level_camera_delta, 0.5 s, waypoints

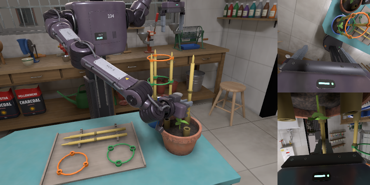R 187 349 636, 75 20 63, -65 0 76, 12. L 167 85 943, 0 100 0, -83 0 -56, 110. Base. Camera 1324, -2 42 91, 100 4 0

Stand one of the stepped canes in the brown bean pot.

R501515500500500500488 L500500500500500500500 B500500500
